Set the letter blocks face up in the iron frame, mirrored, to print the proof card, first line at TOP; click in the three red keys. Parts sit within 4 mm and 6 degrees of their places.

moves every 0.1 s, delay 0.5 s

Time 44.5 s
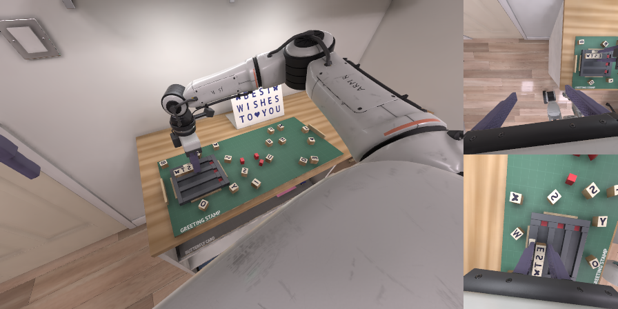C547 R466616341500600500545500411032e537526337 L406552277500600500581500558128e386503207

R499472500500498500504
R491479501500487500500
R483494503499474500500
R476500503499464500500
R472500503500458500500
R471500503501456500500
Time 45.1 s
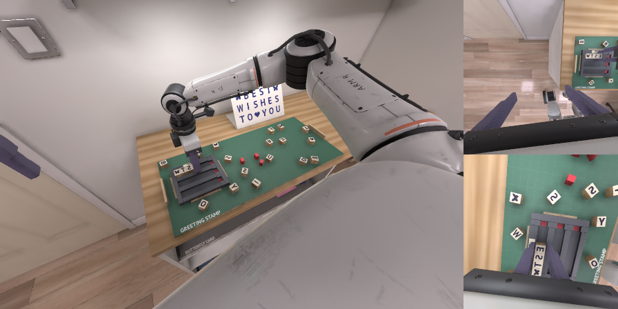C547 R466612341500600501546500411032e538523337 L406552277500600500581500558128e386503207

R471500504501455501500
R471501505500455501500
R471501505500456500500
R473500504501458500500
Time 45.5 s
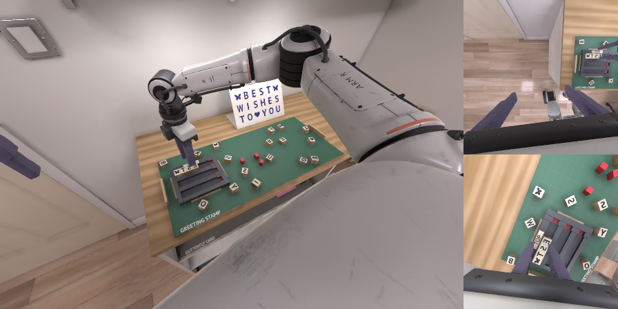C547 R458608342500600499579499438036e529526335 L406552277500600500581500558128e386503207

R476501503501462501500
R482508503500472501500
R488515502500482501500
R494512501501491501500
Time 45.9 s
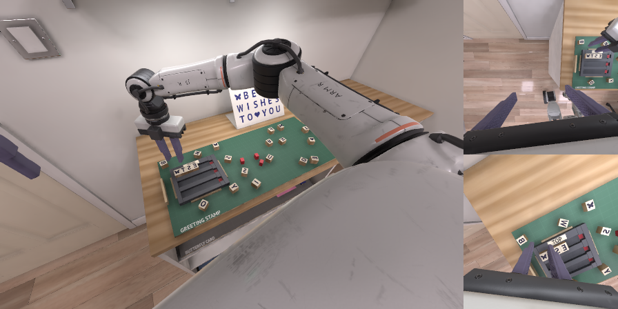C547 R445608344500600499600500502036e515530330 L406552277500600500581500558128e386503207

R498505501501497500500
hold
hold
hold
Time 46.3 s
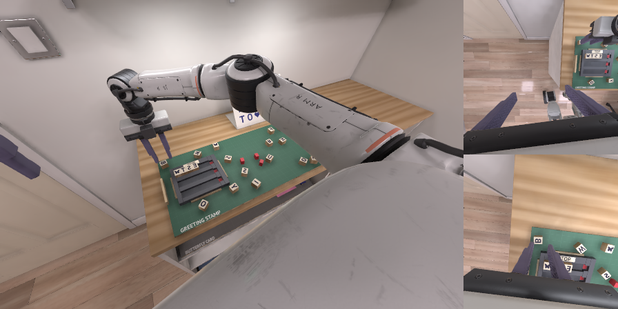C547 R435611345501600499587500550036e506535324 L406552277500600500581500558128e386503207

R499507500
R499513500500499501500
R499512500
R500507501500500500485
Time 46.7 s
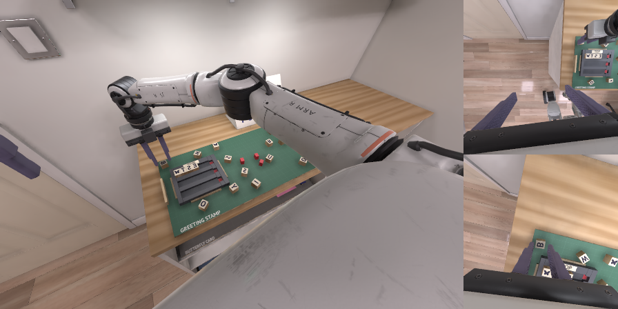C547 R434613345501600500584500554036e505536324 L406552277500600500581500558128e386503207

hold
hold
hold
hold
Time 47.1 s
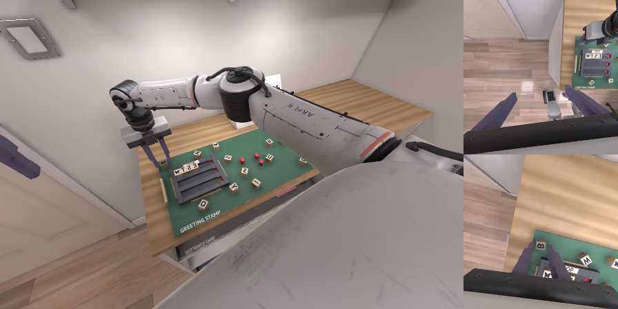C547 R434617345500600500584500555036e506538324 L406552277500600500581500558128e386503207

hold
R500496500
R500479500
R502463500500498500500
